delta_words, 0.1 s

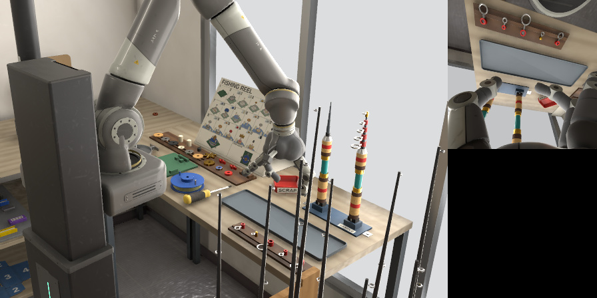R 190 675 1333, 12 98 16, -78 0 63, 65, tips 0 -55 176, 30 124 157, 0 34 162, -30 124 157. Base. Camera 856, 1 39 92, 100 -1 0

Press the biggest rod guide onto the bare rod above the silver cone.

R left 7 down 12 near 9 ccw 1 close 18t500512491i500500500m500490498r500501499 B500500500
